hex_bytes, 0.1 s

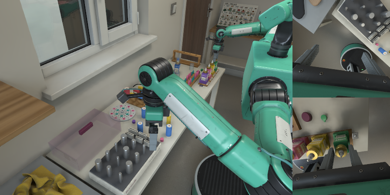R 534 681 1521, -1 100 -1, 51 2 86, 36. L 21 468 490, -2 100 -1, 3 1 100, 110. Base. Camera 783, 0 56 83, 100 0 0

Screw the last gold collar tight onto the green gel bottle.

7FE8028057FF8047F2AB5800800800800800800000800800800
